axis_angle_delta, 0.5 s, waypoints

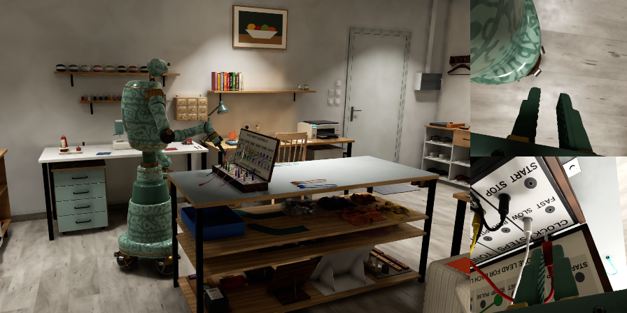R 474 -365 934, 55 -10 -83, 18 98 0, 10. L 105 260 554, -19 0 -98, -1 100 0, 20. Base. Camera -127 -2722 1404, 27 94 -20, 96 -27 1

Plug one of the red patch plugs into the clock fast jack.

right position: 0.8 0.3 -4.0; rotation: -0.02 -0.71 0.70 22.6; gripper: 0.0
left position: 0.0 0.0 0.0
